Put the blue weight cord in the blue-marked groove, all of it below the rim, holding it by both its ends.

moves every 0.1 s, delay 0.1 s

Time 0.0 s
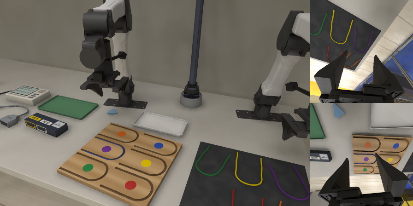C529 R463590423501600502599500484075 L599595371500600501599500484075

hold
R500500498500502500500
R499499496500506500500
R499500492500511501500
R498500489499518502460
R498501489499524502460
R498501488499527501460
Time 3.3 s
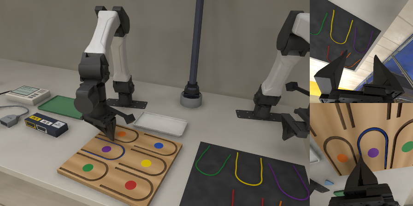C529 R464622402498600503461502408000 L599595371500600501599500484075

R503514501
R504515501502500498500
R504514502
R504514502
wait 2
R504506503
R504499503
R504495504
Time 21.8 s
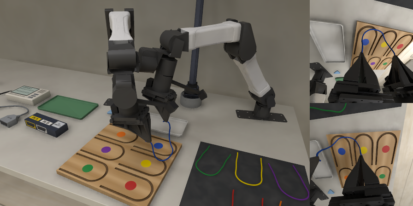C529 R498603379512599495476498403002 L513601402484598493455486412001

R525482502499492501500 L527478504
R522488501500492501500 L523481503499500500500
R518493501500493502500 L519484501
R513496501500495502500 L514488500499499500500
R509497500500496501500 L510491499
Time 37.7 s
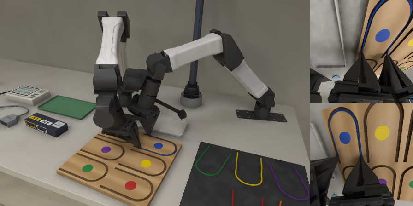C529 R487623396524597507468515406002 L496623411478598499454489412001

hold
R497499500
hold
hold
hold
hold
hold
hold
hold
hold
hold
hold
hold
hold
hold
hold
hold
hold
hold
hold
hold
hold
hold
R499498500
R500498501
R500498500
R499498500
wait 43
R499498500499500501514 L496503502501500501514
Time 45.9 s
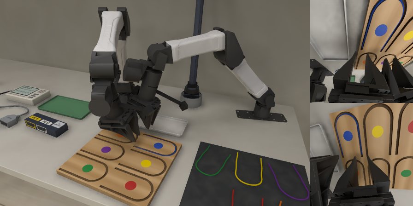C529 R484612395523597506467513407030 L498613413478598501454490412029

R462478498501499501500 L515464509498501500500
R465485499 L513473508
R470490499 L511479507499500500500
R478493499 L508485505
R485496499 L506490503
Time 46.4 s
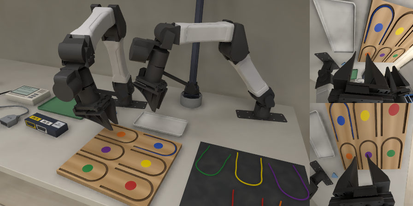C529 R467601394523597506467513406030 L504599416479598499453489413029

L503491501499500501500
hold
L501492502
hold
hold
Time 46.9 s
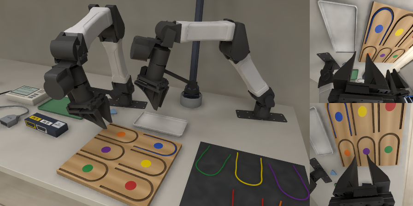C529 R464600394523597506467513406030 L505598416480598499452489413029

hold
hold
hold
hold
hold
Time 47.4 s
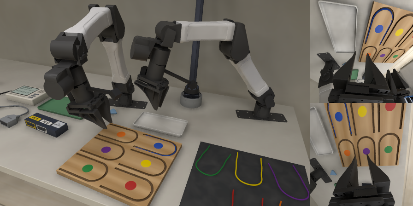C529 R464600394523597506467513406030 L505598416480598499452490413029

hold
hold
hold
hold
hold
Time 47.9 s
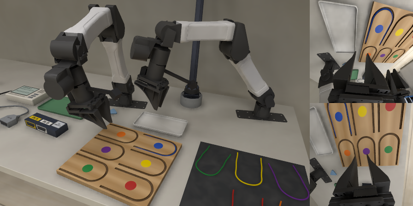C529 R464600394523597506467513406030 L505598416480598499452490413029

done
